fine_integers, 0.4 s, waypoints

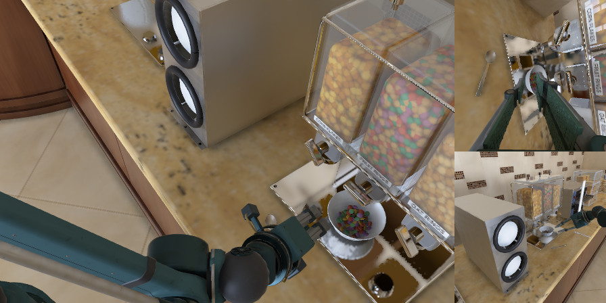R 680 -214 139, 77 21 -60, 64 -21 74, 30. Camera 285 -474 954, 35 51 -79, 82 -57 0
67993,-21425,13906,18695,16648,11221,3009

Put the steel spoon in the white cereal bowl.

65302,-20728,10961,23419,17777,7232,2711
